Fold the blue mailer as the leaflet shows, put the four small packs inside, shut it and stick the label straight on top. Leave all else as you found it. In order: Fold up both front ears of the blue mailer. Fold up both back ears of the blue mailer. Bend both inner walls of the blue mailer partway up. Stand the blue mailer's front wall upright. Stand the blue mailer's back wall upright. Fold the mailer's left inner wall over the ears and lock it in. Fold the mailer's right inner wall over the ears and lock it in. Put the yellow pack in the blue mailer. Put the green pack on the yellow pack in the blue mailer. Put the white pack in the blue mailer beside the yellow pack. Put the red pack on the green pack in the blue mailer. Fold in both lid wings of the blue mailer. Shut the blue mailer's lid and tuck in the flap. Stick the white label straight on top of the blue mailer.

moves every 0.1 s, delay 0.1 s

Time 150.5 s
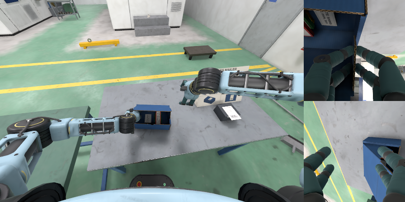C550 R543599344500585553491553416080t519452631i519548631m481548631r481452631e609538277 L471641342500570572400502498000t519507630i519494630m481492630r481505630e400583283 E500550

R438495502
R430501500498498499500e442491539
R426504499e436495537
R425506499e434498532
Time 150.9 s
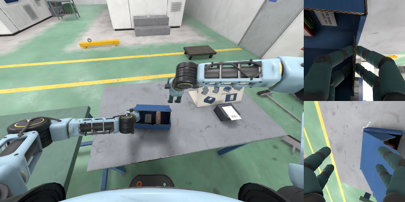C550 R524597346501586551500551414080t519452631i519548631m481548631r481452631e595534289 L471641342500570572400503498000t519507630i519494630m481492630r481505630e400583283 E500550

R425508499499500501500e433502527
R428514498
R433520498
R452518498500499501500
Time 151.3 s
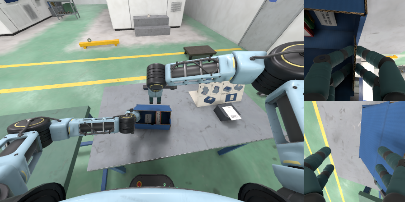C550 R500600346501587550500550413080t519452631i519548631m481548631r481452631e574533298 L472641342500570572400503498000t519507630i519494630m481492630r481505630e400583283 E500550

R473511498
hold
hold
hold
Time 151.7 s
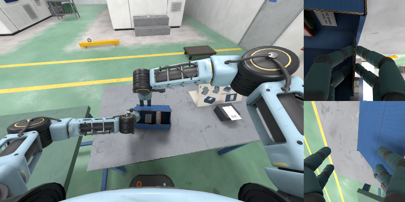C550 R491604346500587550500550413080t519452631i519548631m481548631r481452631e563536301 L472641342500570572400503498000t519507630i519494630m481492631r481505630e400583283 E500550

hold
Rt500488500i500512500m500512500r500488500 L500500499t500493497i500511495m500511495r500490495
Rt500484501i500518500m500518500r500482500 L500498497t500501500i500501500m500501500r500501500
Rt500484500m500516500 L500490489500500501500t500502500i500498500m500498500r500502500
Rr500490499 L499481480500501502500t500504500i500496500m500496500r500504500
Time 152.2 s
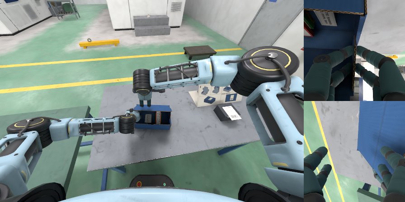C550 R491604346500587550500550413098t519442632i519557632m481557631r481444632e563537301 L472640341500570572400503498000t519508630i519493630m481491631r481506630e400583282 E500550

L495475474500502503500t500510500i500488500m500490500r500512500
L487474475500504504500t500524500i500476500m500478500r500526500e482484492
L471478482499505505500t500532500i500467500m500469500r500534500
L456484491497506507500t500536500i500462500m500462500r500539500
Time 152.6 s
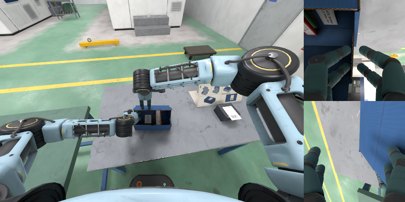C550 R491604346500587550500550413112t519434631i519565631m481565631r481434631e563537301 L470634335500570571400500500021t519520631i519483631m481481631r481517631e397580281 E500550

Rm500502499 L445488496496507507500t500534500i500462500m500462499r500537500
R500501498i500502499 L444491500496509508500i500472500m500473499r500527500
R501508492 L460498504494518508500t500513499i500484499
R501517484i500501500 L480506508491527509500
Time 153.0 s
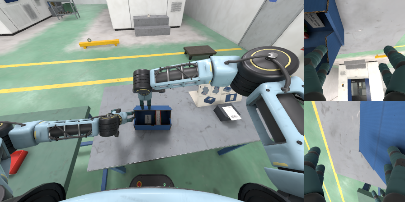C550 R491604346500587550500550413112t519434631i519565631m481565631r481434631e563537301 L455630333500573569401493508105t519562631i519440632m481440632r481560632e385571271 E500550

R502524479 L496512512489535509500
R502528478i500501500 L504515515488539509500
R502530478 L507515516488540509500
R501531479i500501499 L507515516488541509500e509488520
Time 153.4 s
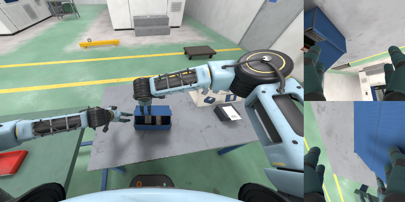C550 R491611341500587550500550413112t519434631i519566632m481566631r481434631e563539302 L451634336514580558410486541112t519566631i519434631m481434631r481566631e381566267 E500550

R501532480 L508515516488541508500
R501532481m500501500 L508515516488541508500
R501533483e491514502 L509515517488541508500
R501533484 L509515517488541509500
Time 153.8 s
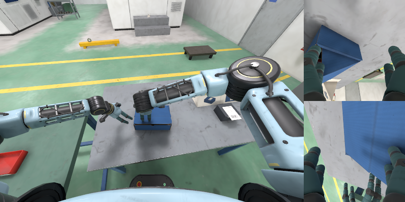C550 R491621335500587550500550413112t519434631i519566631m481566631r481434631e562543302 L453639341527589536438487578112t519566631i519434631m481434631r481566631e384562274 E500550

R501534486 L511515515488541509500
R501535488 L514515513488540508500
R501536490 L524520510490533506500
R501534492 L532524508493523504500
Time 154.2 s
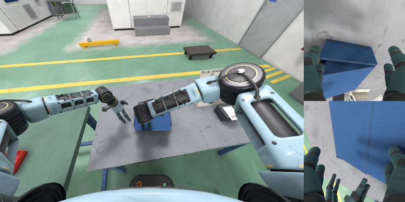C550 R491631330500587550500550413112t519434631i519566631m481566631r481434631e559548303 L455645346528595511479495598112t519566631i519434631m481434631r481566631e394564285 E500550

R501524494 L528523504497513503500
R501514496 L517518501
R501505497 L507513499
Rm500502499 L502510498
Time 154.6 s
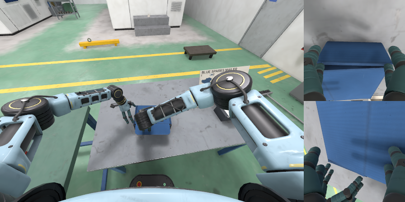C550 R491640328500587550500550413112t519434631i519566631m481566631r481434631e557554302 L463652347526597500499501600112t519566631i519434631m481434631r481566631e405568292 E500550

L501507499
Lr500499500
hold
Lm500502501
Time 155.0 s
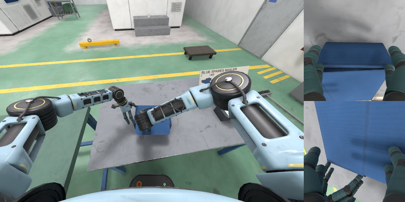C550 R491641329500587550500550413112t519434631i519566631m481566631r481434631e557554303 L464654348526597500500500600112t519566631i519434631m481433630r481567631e407570293 E500550

hold
Ri500499501m500501500
Lm500503502r500498501
hold
R501500501 Lm500504502
Ri500499500m500499500
R502501501m500499500 Lm500505502
hold
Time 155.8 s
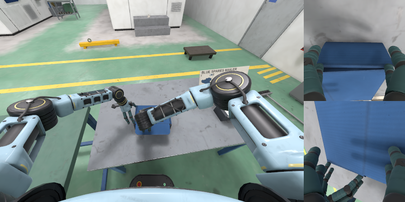C550 R491641329500587550500550413112t519434631i519566631m481567631r481434631e557554303 L464654349527596500500500600112t519566631i519434631m481432631r481566631e407570293 E500550

hold
Lm500505502
R501500500m500499501 Lm500506502
hold
R501504497501500500500i500501500m500498501
R502512491502501500500 L500505498500500501500r500497501
R502520489503501500500 Lm500506502
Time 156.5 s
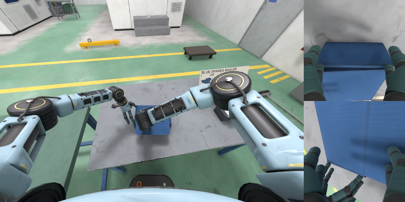C550 R491641329500587550500550413112t519434631i519566631m481567631r481434631e557554303 L464654349527596500500500600112t519566631i519434631m481433631r481567631e407570293 E500550

R502524492505500500500
R501525498506500500500 Lm500506502
R501524504506500500500m500501499 Lr500497502
R501522508506500500500i500501499 L501505499m500506502
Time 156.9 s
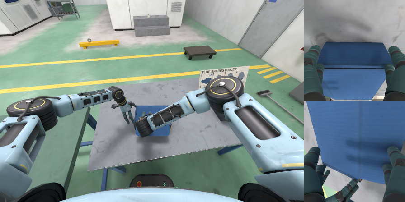C550 R491647327500585553499553415112t519434631i519565632m481563632r481434631e555559303 L464654348527596500500500600112t519566631i519434631m481433631r481567630e406570293 E500550

R501518509507500500500m500504498 Lm500506502r500496502
R501516507506500500500
R501517503i500502499m500505498
R501519500 Lr500495502
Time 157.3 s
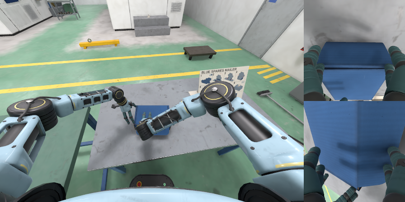C550 R491653329500581558499558419112t519434631i519566631m481565631r481434631e553563303 L464654349527596500500500600112t519566631i519434631m481434631r481567631e406570293 E500550

R501520498
R501515500 Lm500506503
R501503504500500500500i500499501m500499501
R501491508499500500500i500497502e501490502
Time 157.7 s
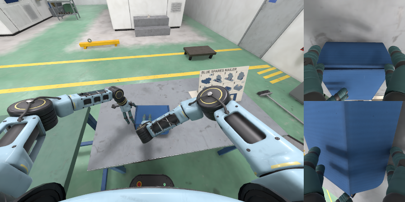C550 R491658329500581559499559419112t519434631i519569629m481570629r481434631e551567302 L464654349527596500500500600112t519566631i519434631m481434631r481567631e407570294 E500550

R501484511497500500500i500495502m500496502 Lm500507503
R501481513496500500500i500493503m500494503
R501480514494500500500i500492504m500492504 Lr500495501
R500479515493500500500i500491504m500492504
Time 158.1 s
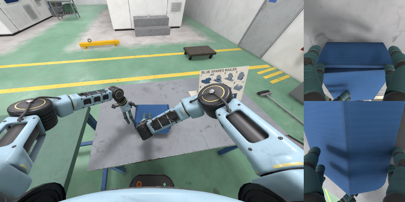C550 R492655330500583556500556417112t519434631i519571629m481572629r481434631e552563302 L464654349527596500500500600112t519566631i519434631m481434631r481567631e407570293 E500550

R500480516492500501500i500490504m500491504 Lm500506502r500493502
R500480517492500501500i500490504m500490504
R500480516491500501500m500490504
R500482518492500501500i500491503m500491503 Lm500505501r500492503
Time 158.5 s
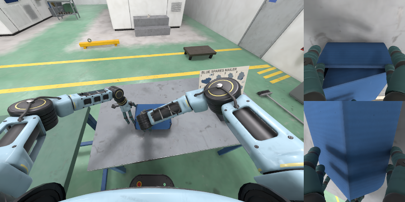C550 R492649334500587549500549413112t519434631i519568630m481569630r481434631e555559303 L464654349527596499500501600112t519566631i519434631m481435632r481568630e407570293 E500550

R500485519493501500500m500492503
R500489521494501500500m500493502 Lr500491503
R500493522 Lr500491504
R500496519498500501500i500496501 Lr500490504
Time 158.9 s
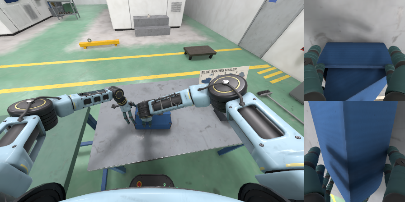C550 R492645339501591541500541409112t519434631i519564632m481564632r481434631e556556303 L464654349527596500500500600112t519566631i519434631m481435631r481568630e407570293 E500550

R500498513i500497501m500496501 Lm500505502
Ri500498501m500497501
Ri500499500m500498500 Lr500490504
Ri500499500m500499500 Lm500505502r500489504
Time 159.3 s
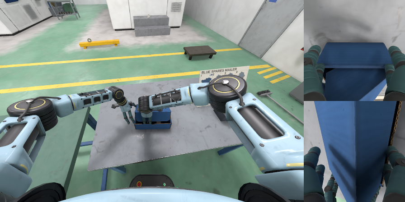C550 R492644344500592539500539408112t519434631i519563632m481563632r481434631e556557303 L464654349527596500499500600112t519566631i519434631m481434631r481568630e406570293 E500550

Ri500500499m500499500
Rm500499500
Rt500500498r500500499 Lr500489504
Rt500508502i500499501r500510503
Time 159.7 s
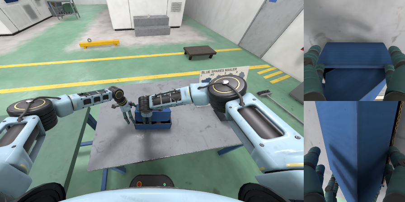C550 R492644344500592539500539408112t519434631i519564631m481565631r481434631e556557303 L464654349527596500499500600112t519566631i519434631m481434631r481567631e406570293 E500550

Rt500515504i500499501 Lm500504503r500488504
Rt500517504r500510503
Rt500514502r500510502
Rt500510501r500508502 Lm500505502
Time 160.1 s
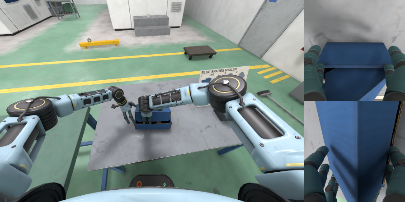C550 R492644344500592539499539408100t519449635i519565631m481565631r481443634e556557303 L464654349527596500499500600112t519566631i519434631m481434632r481566631e406570293 E500550

Rt500508500r500507501
Rt500507499r500506501 Lm500505501
hold
hold
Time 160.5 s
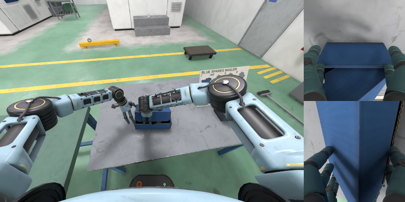C550 R492644344500592539500539408093t519457634i519565631m481566631r481452635e556557303 L464654349527596500500500600112t519566631i519434631m481434631r481567631e406570293 E500550

Rt500509499r500503500 Lm500505501
Rt500512499 Lr500488504
hold
Rt500509499i500497501m500496501r500502499
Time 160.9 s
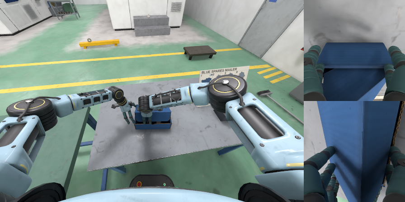C550 R492644344500592539500539408089t519460633i519566631m481566630r481455635e556557303 L464654349527596501499500600112t519566631i519434631m481434631r481566631e406570293 E500550

Rt500507500i500496502m500495502
Rr500503500 Lm500505502
R501501500497500500500 Lr500488503
R502502503494500500500
